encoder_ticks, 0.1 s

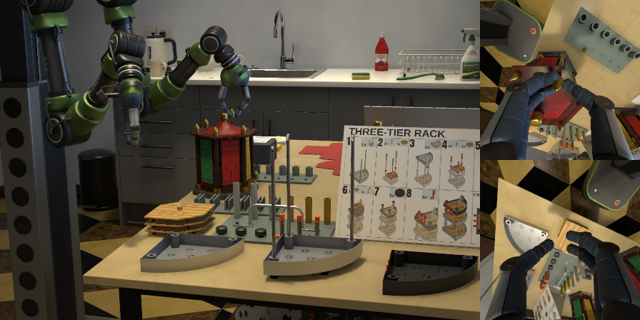R joints 22 2 136 -24 -104 -155, 404 -398 263, 0 0 -100, -49 87 0, 19, tips 0 -18 145, 12 18 147, -12 17 146. L joints -10 7 127 -20 -102 -155, 483 180 239, -6 -3 -100, 91 41 -7, 6, tips 0 12 145, 12 -11 146, -12 -11 146. Torso joints 686. Base. Camera 1208 -2120 639, -29 93 -22, 96 29 -2
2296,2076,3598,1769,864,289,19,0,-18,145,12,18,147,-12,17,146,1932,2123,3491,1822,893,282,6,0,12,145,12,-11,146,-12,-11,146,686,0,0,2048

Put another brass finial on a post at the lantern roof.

2297,2076,3598,1770,864,289,19,0,-18,145,12,18,147,-12,18,146,1930,2118,3484,1823,902,289,0,0,7,144,12,-6,144,-12,-7,145,686,0,0,2048
